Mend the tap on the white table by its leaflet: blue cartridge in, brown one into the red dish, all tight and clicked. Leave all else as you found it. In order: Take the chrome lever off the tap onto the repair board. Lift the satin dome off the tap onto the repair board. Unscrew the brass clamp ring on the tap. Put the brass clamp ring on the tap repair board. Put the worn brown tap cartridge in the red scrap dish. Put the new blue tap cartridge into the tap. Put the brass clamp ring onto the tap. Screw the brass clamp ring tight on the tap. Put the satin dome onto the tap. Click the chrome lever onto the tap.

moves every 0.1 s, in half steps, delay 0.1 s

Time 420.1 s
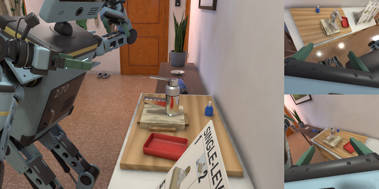C521 R458538412576529559561500421110e404596361 L473533533535573442433476430110e476543620

hold
B501498500
B505492500
B510484500
B514477500
B517472500
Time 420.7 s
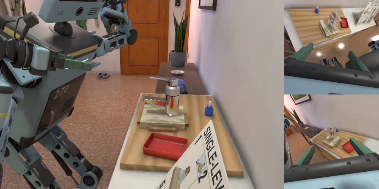C521 R459537407576529559561500421110e405596357 L474533529535573441433476430110e477543616

B518469500
B519468500
B518470499
B515474499
B512481500
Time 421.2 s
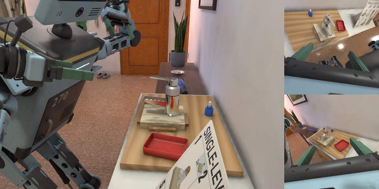C521 R464538388576529559561500421110e410596339 L479533509535573442433476430110e482543598

B507488500
hold
hold
hold
hold
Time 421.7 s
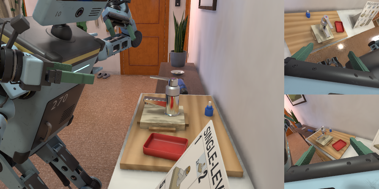C521 R465537384576529559561500421110e411596332 L480533505535573441433476430110e484543591

hold
hold
hold
L500500500
L506504495500498500500
L514508488503494500500
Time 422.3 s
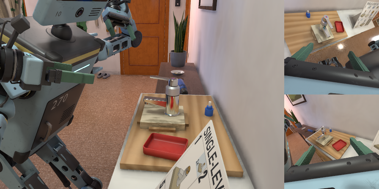C521 R465538384576529559561500421110e411596332 L480533505535573442433476430110e484543591

L525512477504488501500
L536516467507484500500
L544522463509482502500
L547526458509480502500
L554528453510478500500e537472448
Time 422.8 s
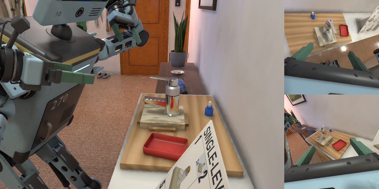C521 R465538383576529559561500421110e411596332 L489538497541577451443480420110e493540582

L560530448513474500500e528458453
L564532443513472500500e531458443
L566534440513470500500e531456433
L567534438513470503500e524450433
L565534441513472503500e518450431
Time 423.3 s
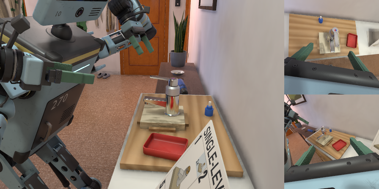C521 R465538384576529559561500421110e411596332 L506547482551582472465490407110e503531567

L561530446513472500500e518458431
L555528451511474499500e521474430
L541520463507482500500
L527514475504488501500
L513508490
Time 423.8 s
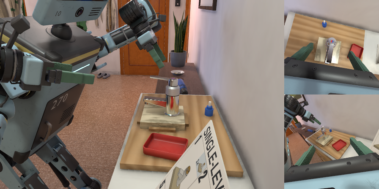C521 R465538383576529559561500421110e411596332 L520553470554584492486499401110e508522549

hold
hold
L500498500
L501502498500500500460
L508516499500500500460
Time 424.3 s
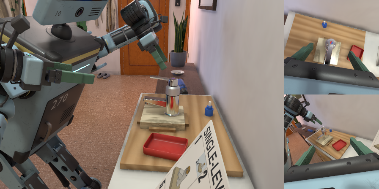C521 R465538384576529559561500421110e411596332 L521554469554584493488500401110e509522547

L518532499500500500460
L526548499500500500468
L531558499
L530556497
L526546499
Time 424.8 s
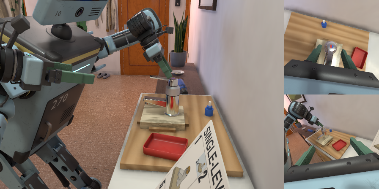C521 R465538384576529559561500421110e411596332 L527565468554584493488500401061e511528548

L518532499
L513520500
L506510499
hold
L500500500
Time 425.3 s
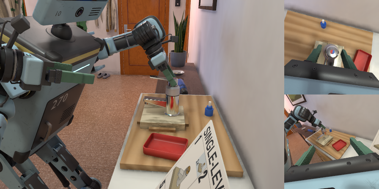C521 R465538383576529559561500421110e411596332 L530572468554584493488500401061e512533548

L500500500500500500460
L500500500500500500460
L500500500500500500460
L500500500500500500460
L500500500500500500490
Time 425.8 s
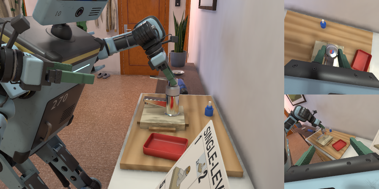C521 R465538383576529559561500421110e411596332 L530572468554584493488500401037e512533548

L500500500500500500490
L500500500500500500490
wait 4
L500490500
L500480503
L501468508e491478508
L505464519
L515474547500498500500
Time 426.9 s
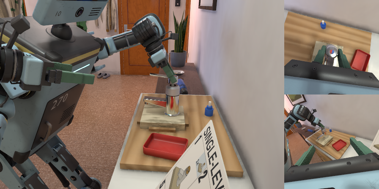C521 R465538383576529559561500421110e411596332 L530568468554584493487500401037e512531549

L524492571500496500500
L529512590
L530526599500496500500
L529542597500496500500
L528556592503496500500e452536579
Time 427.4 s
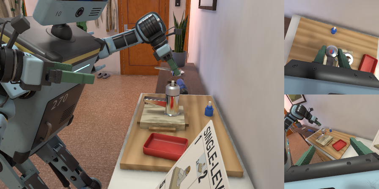C521 R465538383576529559561500421110e411596332 L537568488554584494490499400037e504536567

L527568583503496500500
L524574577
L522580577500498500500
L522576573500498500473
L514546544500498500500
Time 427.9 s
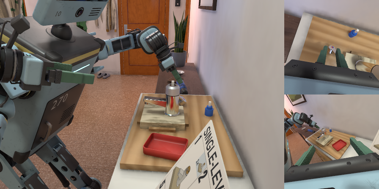C521 R465538383576529559561500421110e411596332 L544586510554584496493500400027e491547586

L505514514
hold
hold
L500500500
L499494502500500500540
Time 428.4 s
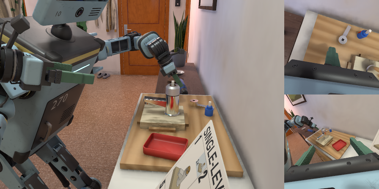C521 R465538383576529559561500421110e411596332 L546592516554584497493500400000e487550589

L494482501500500500540
L488464493500500500540
L481448483500500500540
L471442463500502500540
L465446438500502500526
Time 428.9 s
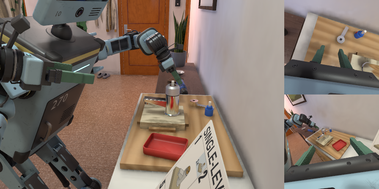C521 R465538384576529559561500421110e411596332 L543585514554584496493500400051e488548589

L462452418500504500500
L459456406e559458429
L457462402500504500500e558454418
L455468400e555456409
L456476403500504503500e549464404
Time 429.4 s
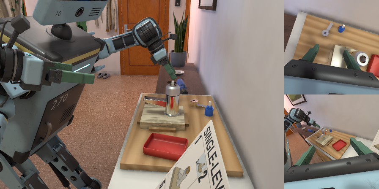C521 R465538384576529559561500421110e411596332 L532572493554584495491500400077e501538572

L457482404499504502500e540466402
L464488419
L474490442500502500500
L486494469
L494498488
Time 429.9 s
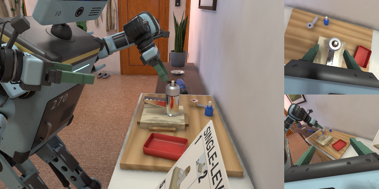C521 R465538383576529559561500421110e411596332 L522567471554584494488500401077e511530549

hold
hold
hold
L508512499
L518526499
L527540498
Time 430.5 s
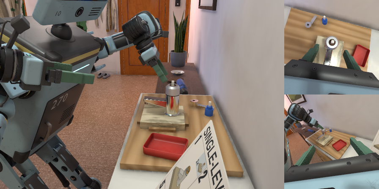C521 R465538383576529559561500421110e411596333 L522568469554584494488500401077e512530547

L531546496
L528542496
L521534499
L516524499
L510516500
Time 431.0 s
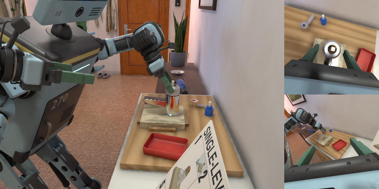C521 R465538383576529559561500421110e411596333 L529578468553584494488500401077e513537548

L506508499
hold
hold
L498500499500500500460
L500500500500500500460
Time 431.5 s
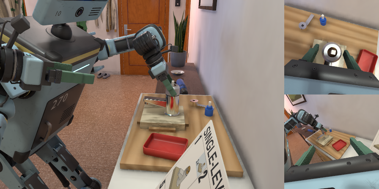C521 R465538383576529559561500421110e411596333 L531581468553584494488500401077e513538548

L500500500500500500460
L499500502500500500460
L500500500500500500490
L500500500500500500490
L500500500500500500490
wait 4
L500490500
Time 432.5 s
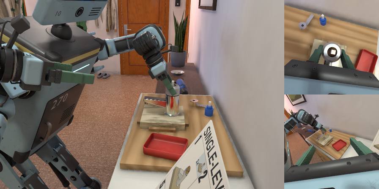C521 R465538383576529559561500421110e411596333 L530581468554584494488500401054e513538548

L500480500
L497462500
L500450500e493470502
L502442501e492466501
L504444508e491472506
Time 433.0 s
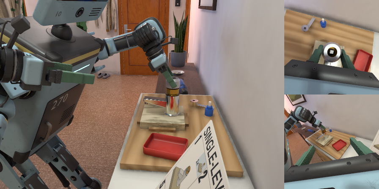C521 R465538383576529559561500421110e411596332 L531572468553584494488500401054e513534548

L511458529
L520482553
L532502577500498500500
L538518595
L538534595500498500500
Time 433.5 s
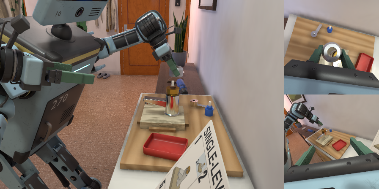C521 R465538383576529559561500421110e411596332 L536566481553584494489500401054e508533558

L535550590500496500500e458540581
L532566580e457540573
L528578575501498498500e457542566
L528584572501498498500e455542559
L528586569e455542552
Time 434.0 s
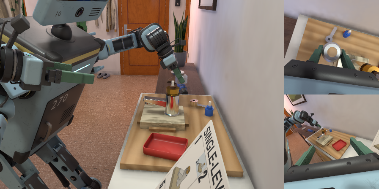C521 R465538383576529559561500421110e411596332 L545582503554584495491500400054e497544579

L526584568500498500500e457534543
L526580565
L521572551500498500500
L513562535
L505546519
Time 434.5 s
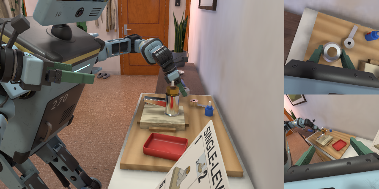C521 R465538384576529559561500421110e411596332 L551604519553584496492500400054e487553590

L502532507
L500520500
L498514499
L500506500
hold
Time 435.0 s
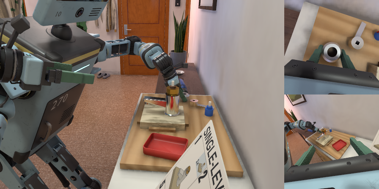C521 R465538383576529559561500421110e411596332 L552610521554584496492500400054e485555591

hold
L500504500500500500519
hold
hold
hold
L498494499
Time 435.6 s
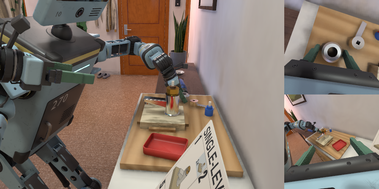C521 R465538384576529559561500421110e411596332 L552611521554584496492500400073e485555591

L496484499
L490466497502502501500
L483448492502506501500
L480436477502514507497
L477430457505522514500
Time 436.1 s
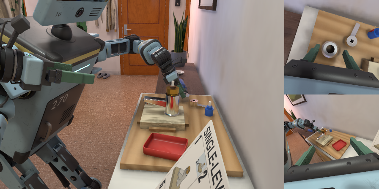C521 R465538384576529559561500421110e411596332 L549602520553585495489501401073e485554591

L475426441507532518500e536466470
L475426431507538518500e542460462
L475428428507540520500
L475428428509542522500
L473428427509542522500
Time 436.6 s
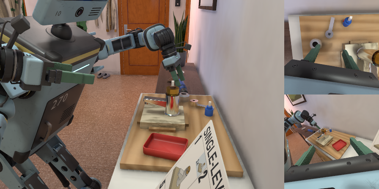C521 R465538384576529559561500421110e411596333 L542582503535593487458503409070e494545583

L472434425509544522500
L470446421513546520500
L469460416515550519500e546458407
L468472413518552519500
L469482416521552516500
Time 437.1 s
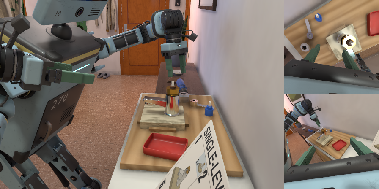C521 R465537384576529559561500421110e411596333 L534567482511599489423501436070e507535563

L473490429517542513500
L480492450513530510500
L489496474506516505500
L494498491502506501500
L500500500
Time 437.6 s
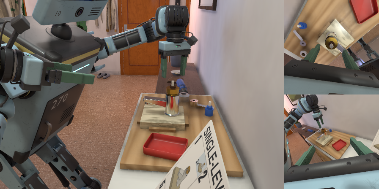C521 R465538383576529559561500421110e411596333 L529565468500600500408500461070e513530542

L502500501500500500500
hold
L500512500
L500532500
L500550503e501516511
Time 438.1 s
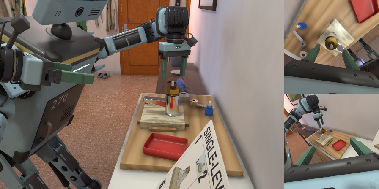C521 R465538383576529559561500421110e411596333 L529567468500600500408500462070e513531541

L500556503
L500550500
L500536500
L500522500
hold
